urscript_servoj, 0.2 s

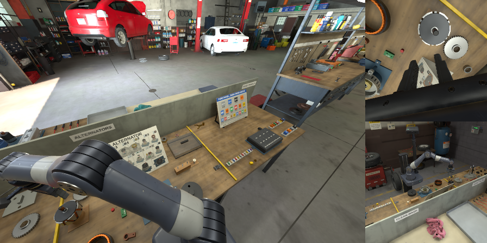R joints -49 55 47 0 78 89, 453 458 251, 0 0 -100, 64 77 0, 32. Torso joints 584. Base. Camera 15 112 821, 67 -39 -63, -50 -87 0
servoj([-0.8609, 0.9547, 0.8231, -0.0014, 1.3646, 1.5608])
rq_move(180)
set_torso([0.584])
set_base([0.000, 0.000, 0.0000])

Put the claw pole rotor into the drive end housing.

servoj([-0.8852, 1.0298, 0.7572, -0.0013, 1.3565, 1.5852])
rq_move(190)
set_base([0.000, 0.000, -0.0001])
